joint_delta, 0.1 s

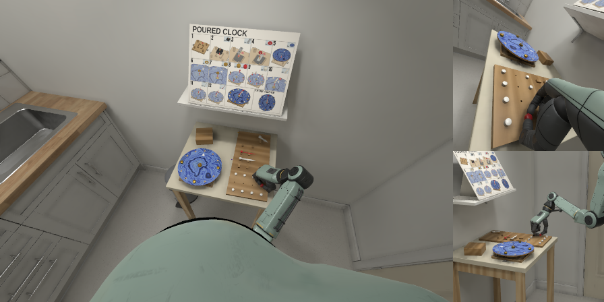R joints 57 11 98 37 -100 -71, 428 -307 17, 0 0 -100, 91 41 0, 4, tips 22 38 128, 24 69 130, 8 53 83, -13 48 74. Torso joints 709. Base. Head -17 53. Camera 101 -22 822, 58 -18 -80, -30 -96 0

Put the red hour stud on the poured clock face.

R463501516494506539497t501503499i501496499m500500496r500501497 B500500500 E500500
